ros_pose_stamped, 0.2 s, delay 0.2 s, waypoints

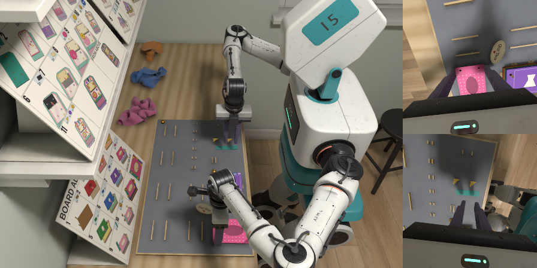R 316 -116 882, 0 0 -100, -100 -1 0, 28. L 369 244 828, 0 0 -100, 1 -100 0, 88. Base. Camera 417 828 1863, 1 -70 -71, -100 -2 1
right_pose: {position: {x: 0.3157, y: -0.1163, z: 0.8825}, orientation: {x: 0.709, y: -0.705, z: -0.002, w: 0.002}}
right_gripper: {position: 0.0277}
left_pose: {position: {x: 0.3688, y: 0.2444, z: 0.8284}, orientation: {x: -1.000, y: -0.006, z: -0.001, w: 0.002}}
left_gripper: {position: 0.0877}
base: {forward: 0.0000, left: 0.0000, turn_left: 0.000}

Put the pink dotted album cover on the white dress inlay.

right_pose: {position: {x: 0.3150, y: -0.1166, z: 0.8825}, orientation: {x: 0.709, y: -0.705, z: 0.002, w: 0.000}}
left_pose: {position: {x: 0.3687, y: 0.2437, z: 0.8408}, orientation: {x: -1.000, y: -0.007, z: 0.000, w: -0.002}}
left_gripper: {position: 0.0753}
